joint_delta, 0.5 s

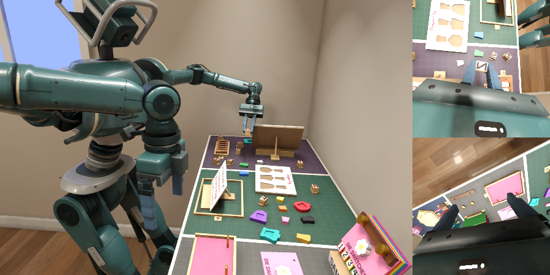R joints -29 115 31 117 -71 80 -142, 377 -339 1051, 0 0 -100, 0 100 0, 110. L joints 83 80 -97 73 -49 85 -103, 407 463 951, -1 -62 -78, -100 -1 2, 24. Torso joints 416. Base. Camera 597 -762 1364, -29 89 -34, 95 31 0

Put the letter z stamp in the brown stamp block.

R495501500495500497496500 L500496499498497500503490 B406520612
